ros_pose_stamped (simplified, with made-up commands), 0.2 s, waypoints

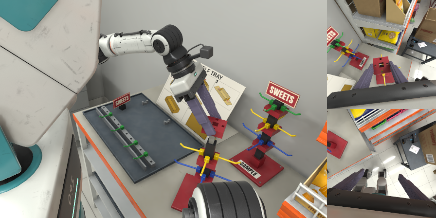R 334 -133 276, 0 0 -100, -17 -98 0, 128. L 481 240 338, 49 -31 -82, -54 -84 0, 57. Base. Camera 239 -263 763, 16 80 -58, 99 -17 4
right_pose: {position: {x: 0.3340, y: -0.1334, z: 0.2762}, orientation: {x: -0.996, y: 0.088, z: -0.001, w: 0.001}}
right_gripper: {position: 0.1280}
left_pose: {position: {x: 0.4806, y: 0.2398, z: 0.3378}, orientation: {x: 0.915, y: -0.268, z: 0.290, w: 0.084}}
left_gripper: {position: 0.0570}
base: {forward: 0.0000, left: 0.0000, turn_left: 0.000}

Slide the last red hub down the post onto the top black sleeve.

right_pose: {position: {x: 0.3343, y: -0.1335, z: 0.2762}, orientation: {x: -0.996, y: 0.087, z: -0.001, w: 0.001}}
left_pose: {position: {x: 0.4807, y: 0.2398, z: 0.3328}, orientation: {x: 0.914, y: -0.272, z: 0.290, w: 0.085}}
left_gripper: {position: 0.0470}
base: {forward: -0.0001, left: 0.0000, turn_left: 0.000}
